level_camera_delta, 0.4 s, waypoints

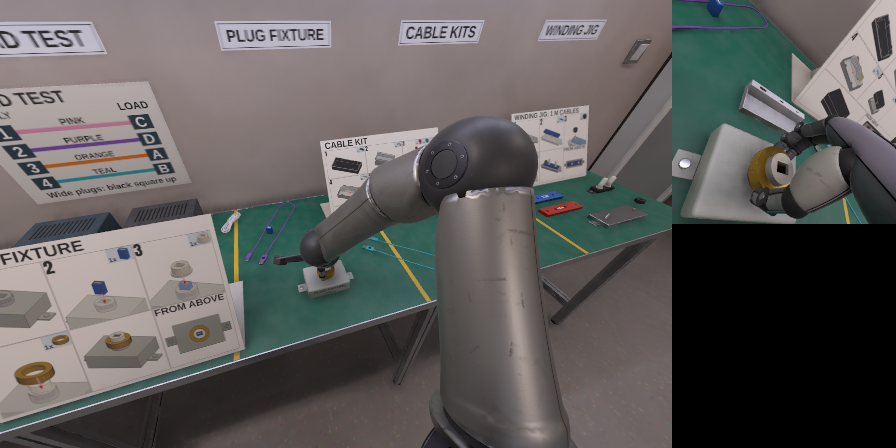R -28 500 419, 0 100 0, 18 0 98, 39, tips 13 12 105, 20 64 105, 5 64 105, -8 34 50. Base. Camera 1357, 0 64 77, 100 0 0

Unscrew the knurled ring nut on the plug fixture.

R500499500500385500485t501521496i499492499m500491497r500501499 B500500500
